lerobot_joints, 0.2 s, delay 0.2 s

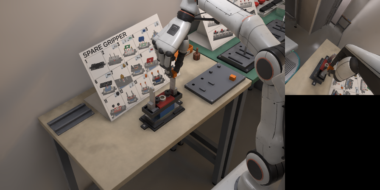R joints 15 6 84 -8 125 -148, 504 6 197, 0 0 -100, -5 100 0, 3, tips 22 50 176, 22 83 178, 10 64 89, -14 61 79, -31 60 72. Torso joints 345. Base. Camera -169 690 942, 58 -46 -67, -65 -76 -4
{"j1.pos": 15.0, "j2.pos": 6.1, "j3.pos": 84.4, "j4.pos": -7.9, "j5.pos": 124.6, "j6.pos": -148.3, "grip.pos": 2, "thumb_x.pos": 21.9, "thumb_y.pos": 49.7, "thumb_z.pos": 176.5, "index_x.pos": 22.2, "index_y.pos": 83.4, "index_z.pos": 178.5, "middle_x.pos": 9.5, "middle_y.pos": 63.9, "middle_z.pos": 89.2, "ring_x.pos": -14.4, "ring_y.pos": 61.1, "ring_z.pos": 79.4, "little_x.pos": -31.3, "little_y.pos": 59.6, "little_z.pos": 72.3, "t1.pos": 344.8, "forward.pos": 0.0, "left.pos": 0.0, "turn_left.pos": 0.0}

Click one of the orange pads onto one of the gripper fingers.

{"j1.pos": 15.1, "j2.pos": 5.9, "j3.pos": 85.3, "j4.pos": -7.5, "j5.pos": 123.6, "j6.pos": -148.1, "grip.pos": 0, "thumb_x.pos": 23.3, "thumb_y.pos": 63.9, "thumb_z.pos": 172.4, "index_x.pos": 24.3, "index_y.pos": 69.2, "index_z.pos": 173.9, "middle_x.pos": 9.5, "middle_y.pos": 64.0, "middle_z.pos": 89.2, "ring_x.pos": -14.7, "ring_y.pos": 61.5, "ring_z.pos": 79.2, "little_x.pos": -30.7, "little_y.pos": 59.5, "little_z.pos": 72.4, "t1.pos": 344.8, "forward.pos": 0.2, "left.pos": -0.1, "turn_left.pos": 0.0}
